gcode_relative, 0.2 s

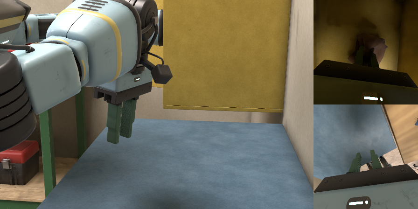R 443 -222 124, -12 7 -99, -55 -83 0, 29. L 738 393 71, 46 -17 -87, -33 -94 0, 14. Base. Camera 479 -968 370, 4 97 -25, 100 -4 0

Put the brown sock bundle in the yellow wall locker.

T2 G91 G1 X-0.3 Y0.2 Z-0.8 A0.2 B0.0 C-0.2 S7.9
